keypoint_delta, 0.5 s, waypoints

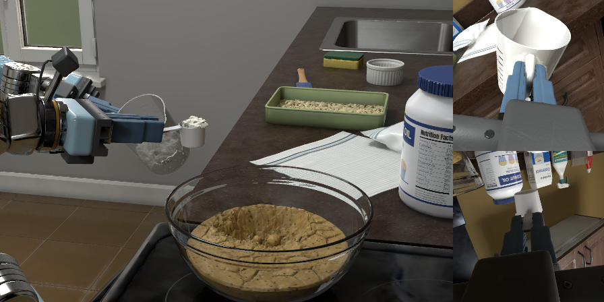R -103 311 929, 87 19 44, -45 -2 89, 11. L -202 396 1242, 87 16 -47, -46 62 -63, 11. Camera 1380, 0 35 94, 100 1 0

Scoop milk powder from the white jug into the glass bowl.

R548497419507519452526519436 L500499500505493507495506494
